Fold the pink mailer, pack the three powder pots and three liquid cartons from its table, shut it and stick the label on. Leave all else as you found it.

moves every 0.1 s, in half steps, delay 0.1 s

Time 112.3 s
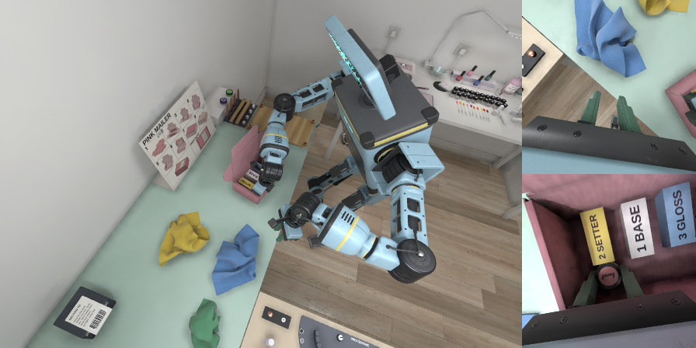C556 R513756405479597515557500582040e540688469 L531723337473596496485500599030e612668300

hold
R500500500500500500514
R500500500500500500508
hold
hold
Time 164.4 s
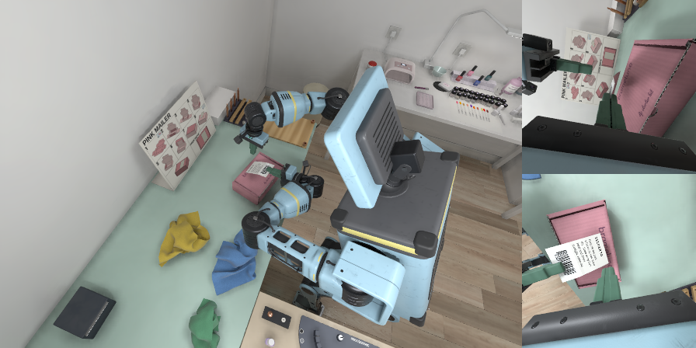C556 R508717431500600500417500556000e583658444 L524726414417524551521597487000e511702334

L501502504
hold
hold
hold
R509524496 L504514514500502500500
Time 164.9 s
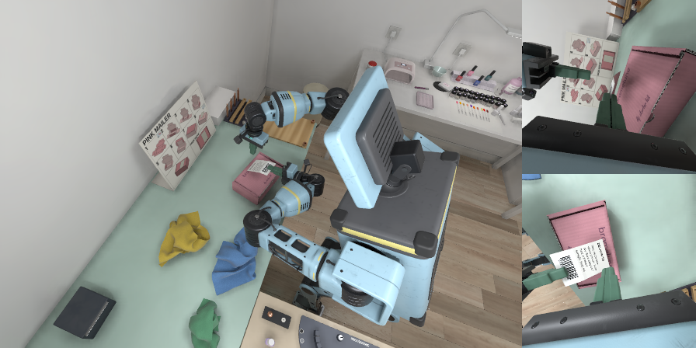C556 R508716431500600500417500556000e583658444 L525726415418524552520597487000e513703335

R517548492500502500500 L507528527
R514562494 L503530524500502500500
R505562497e499524504 L500526508
R501560498 L503528497499502498500
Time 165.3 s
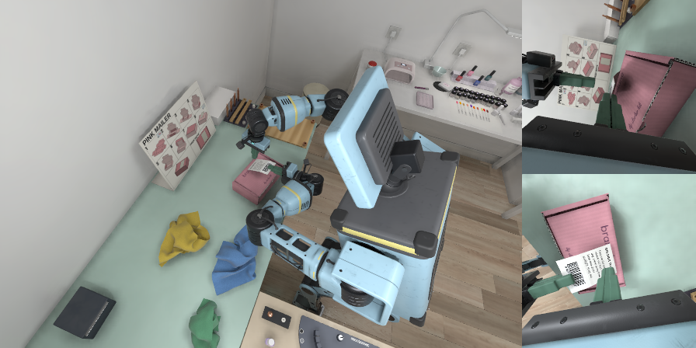C556 R510725430500600500417500557000e584662446 L525730419419524553520597487000e515705337

R501554498 L508532494496500493500
R500544500 L508532494494500492500
R500534500 L507528496494500492500e502506499
R500526500 L503516497
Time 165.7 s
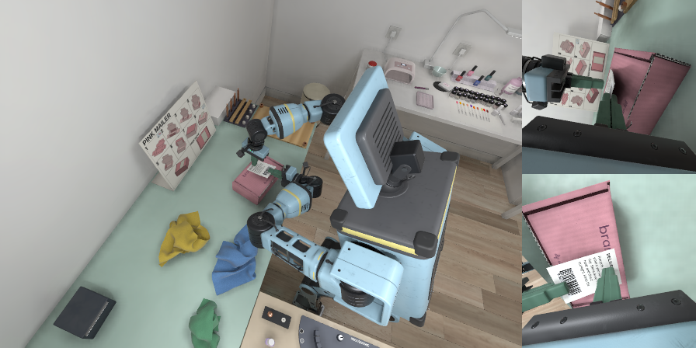C556 R510737430500600500418500557000e583667446 L526737418420529553524596484000e516708336

R501522498
R500512500
R500512500
hold
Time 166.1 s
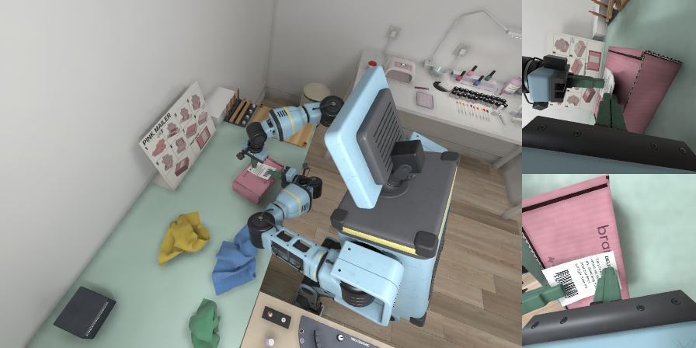C556 R510740430500600500418500557000e583669446 L527739418420531552525595483000e516708336

hold
L502500501500500500514
L502498501500500500508
hold
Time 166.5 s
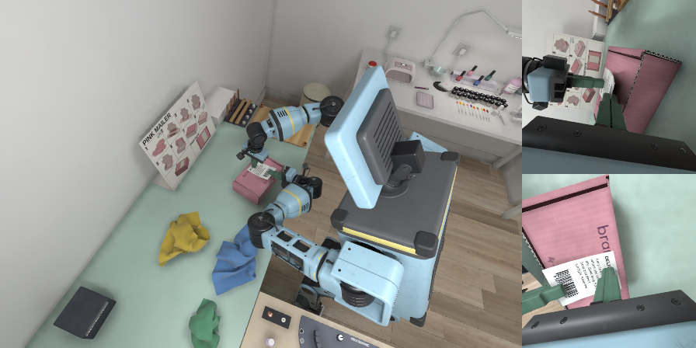C556 R510740430500600500418500557000e583669446 L527739418420531552525595483004e516708336

hold
L508498494
L524490482
L542484471
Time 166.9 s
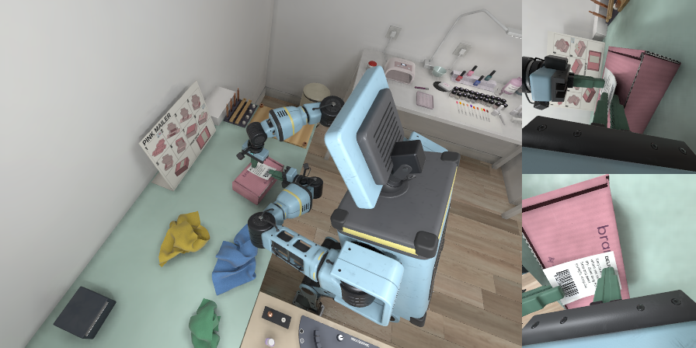C556 R510740430500600500418500557000e583669446 L528739417420531552525595483006e517708337

L552480463
L550498473
L536534498
L514558517e526522510
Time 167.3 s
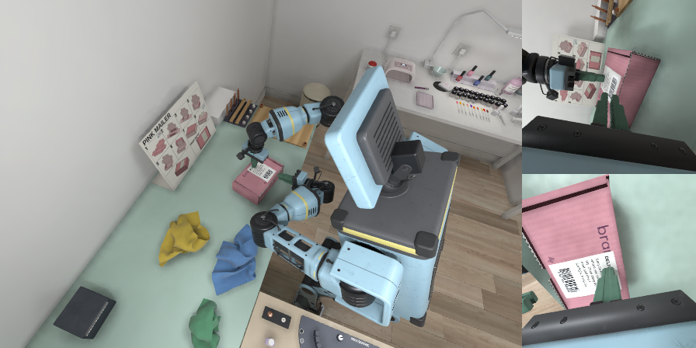C556 R510740430500600500418500557000e583669446 L539736410421531552526595483006e519711338

L492562521e515518500
R503512497 L477548520e504512495
R508512494 L472528519501500498500e495504494
R521512485 L477510516
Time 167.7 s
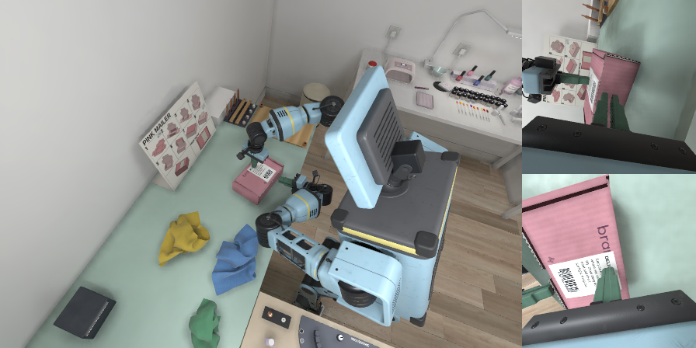C556 R510740430499600500418499557000e583669446 L538748414420530552525595483006e523715339

R539512474 L484502512
R552514463e523486521 L485500510
R557512462 L488500507
R557512462
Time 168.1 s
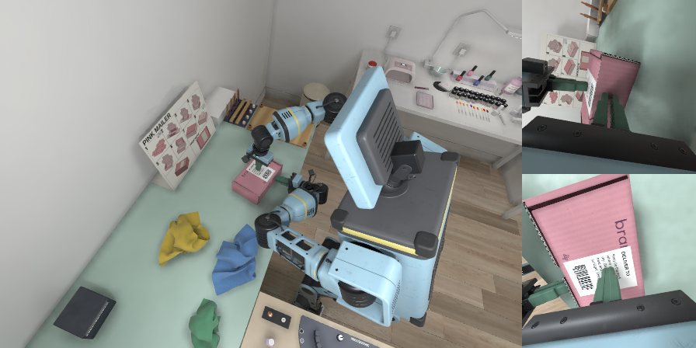C556 R516740426498600501418498557000e586667450 L535749416420531552526595483006e523714339

R557512462
R549512467
R539510474
R527500481e505492504 L504498495
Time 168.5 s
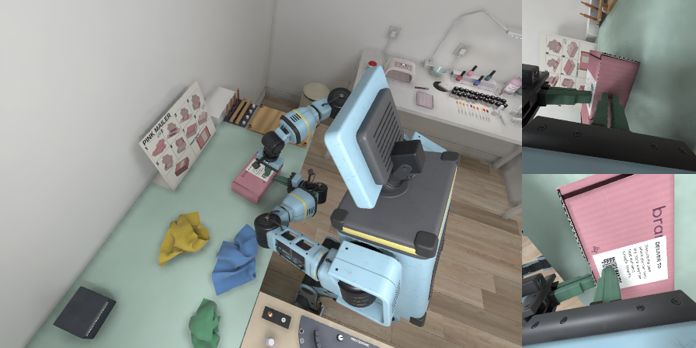C556 R526741419499600501418498557000e591665454 L535749417421531552526595483006e522714339

R515480490e506482502 L520490483
R505470497e502480499 L525486480
R500480500 L515492490
L505500497
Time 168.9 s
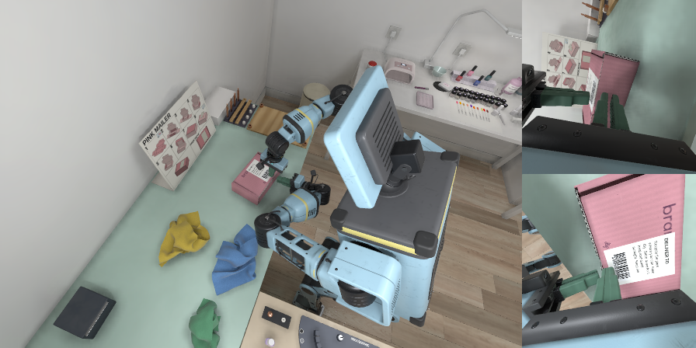C556 R530737417500600500418500557000e592662454 L538747414421531552526595483006e523714339

hold
hold
hold
hold
L502500501
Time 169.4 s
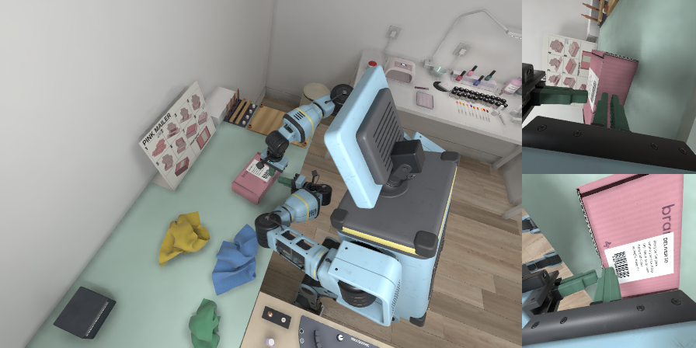C556 R530737417500600500418500557000e592661454 L539747414420531552526595483006e523714339

hold
hold
hold
R501462502500500500540 L503466474499504498538
R504426507500500500540 L506432452495506494500
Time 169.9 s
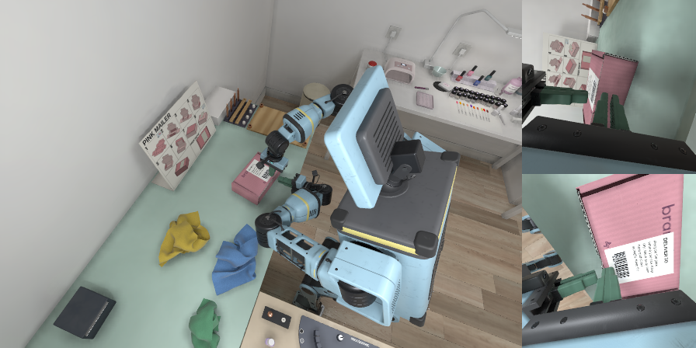C556 R530737417500600500418500557000e592661454 L539747414420531552526595483006e523714339

R513424519500500500540 L498422451497504495500e470500466
R526442533500500500540 L488428463497502495500e495558444
R535452546500500500540 L476426468e519590435
R543458559500500500534 L468416466499500498500e535586444
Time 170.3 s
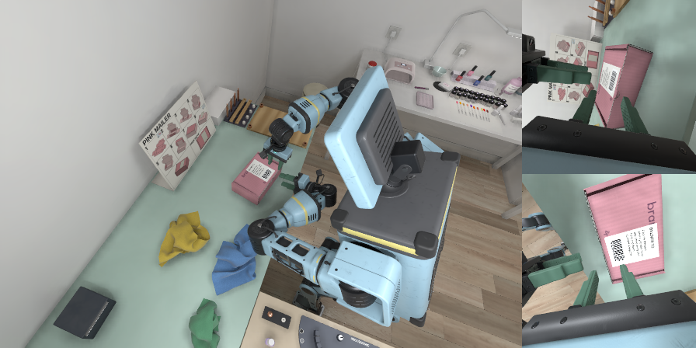C556 R533722420500600500418500557047e598655457 L539732405424536554529593480044e518717331

R548462564 L472430469498498499500e535560466
R551464567 L484466483e519528487
R551466567501500498500
R551466567e567488522
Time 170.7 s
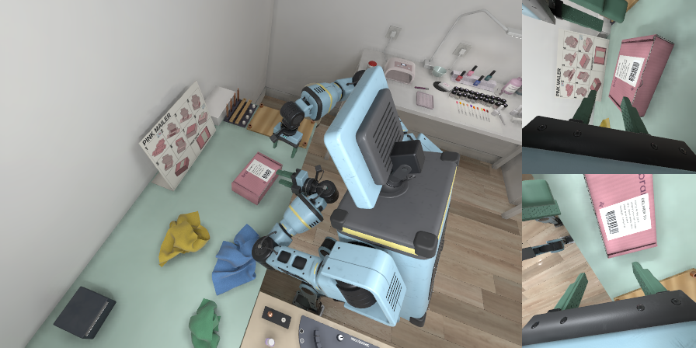C556 R543714434499600499417500556081e612651465 L534719399424538553531592478044e524730323

R539474551e550486513
R518486524e522492504
R503496505e504500501
hold
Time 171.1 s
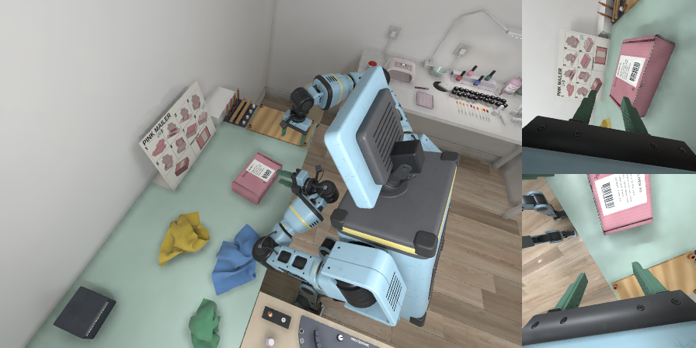C556 R551708444500600500417500556081e623649468 L534718399424537553531593478044e524730323

hold
hold
hold
hold
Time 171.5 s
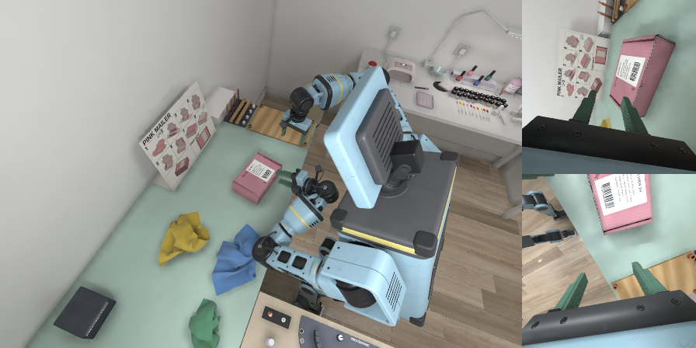C556 R551708444500600500417500556081e623649468 L534718399424537553531593478044e524730323

hold
hold
hold
hold
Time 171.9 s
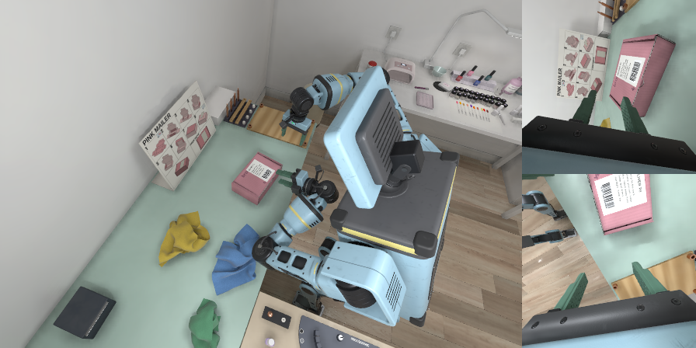C556 R551708444500600500417500556081e623649468 L534718399424537553531593478044e524730323

done
